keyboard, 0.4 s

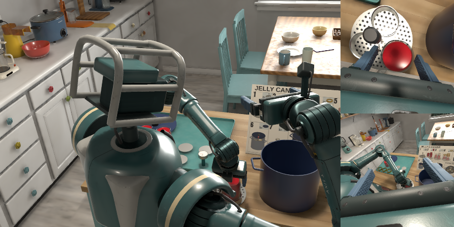R 198 423 767, -19 24 95, 98 -1 20, 110. L 151 910 1043, 12 93 36, 95 0 -31, 83. Base. Camera 1876, -4 51 86, 100 8 0

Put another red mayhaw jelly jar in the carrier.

L> a19 r69 w11 q6 z3
